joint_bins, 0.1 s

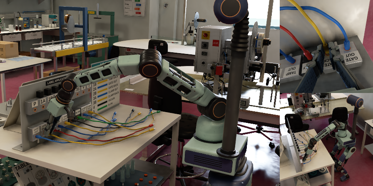R joints -49 53 -37 69 20 41 20, 698 296 81, 48 -2 -88, 3 100 -1, 13. Torso joints 317. Base. Camera -332 1477 678, 42 -87 -26, -90 -44 3

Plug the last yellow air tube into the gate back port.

128 129 128 128 128 126 128 0 128 128 128 128
